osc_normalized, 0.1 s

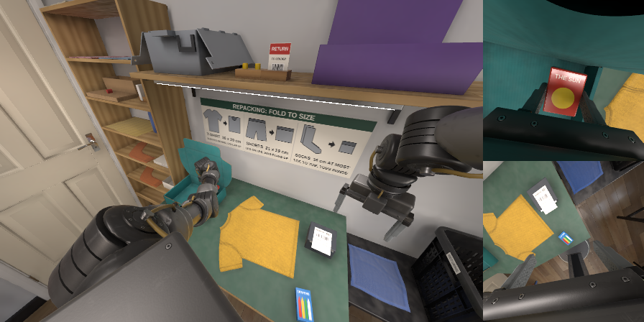R 527 31 420, 0 0 -100, 0 -100 0, 110. L 484 711 89, 16 5 -99, 32 -95 0, 59. Base. Head 46 34. Camera 112 64 795, 58 59 -56, 72 -70 0

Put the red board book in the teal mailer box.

[0.000, 0.000, 0.000, 0.000, 0.000, 0.000, -1.00, -0.002, 0.001, -0.046, 0.000, 0.000, 0.000, -0.03, 0.000, 0.000, 0.000, 0.000, 0.000]
